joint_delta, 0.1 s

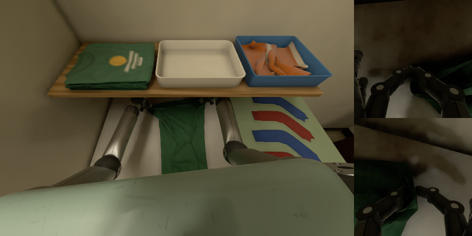R joints 22 4 6 70 -15 -63 85, 698 -281 779, 47 4 -88, 21 -97 7, 4, tips 0 -12 144, 23 93 136, 0 9 145, -23 92 137. L joints 21 4 -17 73 -5 -62 98, 693 157 780, 50 -2 -86, -21 -97 -11, 0, tips 0 7 144, 23 -78 145, 0 -4 148, -23 -78 146. Torso joints 800. Base. Head -6 59. Camera 123 -8 1511, 51 -6 -86, -11 -99 0

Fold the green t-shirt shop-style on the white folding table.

R501499510496493501498527t500488501i500509493m500513501r500511492 L500500500500500500500501t500486494i500500499m500527484r500501500 B500500500
